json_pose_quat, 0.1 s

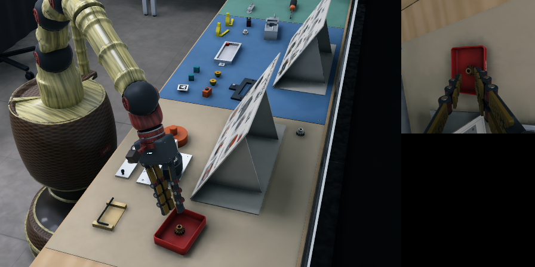R 771 -361 82, 38 -18 -91, -92 -8 -37, 26. Base. Camera 1272 -1043 933, -42 68 -60, 86 51 -2
{"arm": {"position": [0.771, -0.361, 0.082], "rotation": [0.068, -0.706, 0.675, -0.204], "gripper": 0.026}, "base": [0.000, 0.000, 0.000]}

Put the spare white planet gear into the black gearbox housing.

{"arm": {"position": [0.772, -0.361, 0.084], "rotation": [0.067, -0.706, 0.675, -0.203]}}
